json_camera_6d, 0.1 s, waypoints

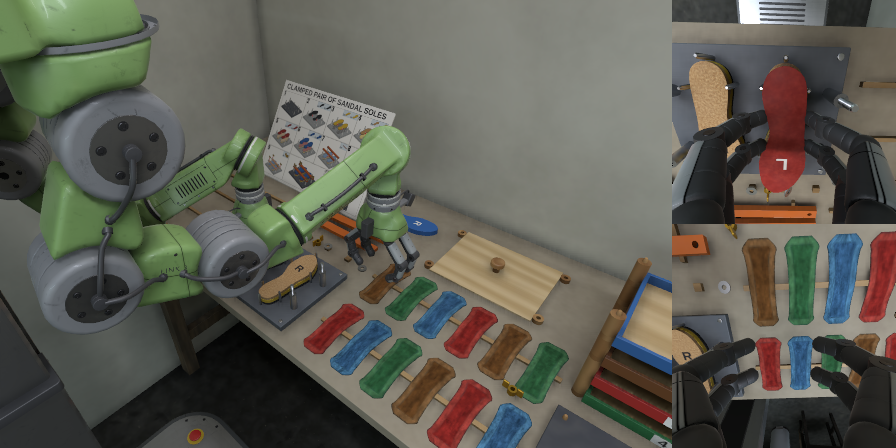R 87 84 876, 2 81 59, 74 39 -55, 57, tips 18 -36 138, 18 37 137, -18 37 137, -18 -37 137. L -178 64 1016, 1 81 59, -74 -38 55, 37, tips 19 28 146, 18 -24 146, -18 -27 146, -18 30 147. Base. Camera 709, -1 -81 -59
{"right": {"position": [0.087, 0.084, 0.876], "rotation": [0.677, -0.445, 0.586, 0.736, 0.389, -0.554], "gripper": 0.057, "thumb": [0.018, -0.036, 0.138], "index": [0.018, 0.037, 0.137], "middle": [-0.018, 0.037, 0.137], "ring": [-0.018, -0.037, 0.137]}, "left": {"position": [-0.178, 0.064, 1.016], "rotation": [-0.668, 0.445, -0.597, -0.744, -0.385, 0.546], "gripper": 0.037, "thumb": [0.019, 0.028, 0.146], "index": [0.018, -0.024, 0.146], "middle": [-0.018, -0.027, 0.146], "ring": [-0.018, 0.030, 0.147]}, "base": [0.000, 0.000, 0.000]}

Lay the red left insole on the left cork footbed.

{"right": {"position": [0.087, 0.083, 0.876], "rotation": [0.672, -0.442, 0.594, 0.741, 0.386, -0.550], "gripper": 0.058, "thumb": [0.018, -0.036, 0.138], "index": [0.018, 0.037, 0.137], "middle": [-0.018, 0.037, 0.137], "ring": [-0.018, -0.037, 0.137]}, "left": {"position": [-0.179, 0.082, 1.029], "rotation": [-0.654, 0.451, -0.607, -0.756, -0.377, 0.535], "gripper": 0.022, "thumb": [0.019, 0.020, 0.144], "index": [0.018, -0.010, 0.142], "middle": [-0.018, -0.010, 0.142], "ring": [-0.018, 0.010, 0.142]}, "base": [0.000, -0.001, 0.000]}
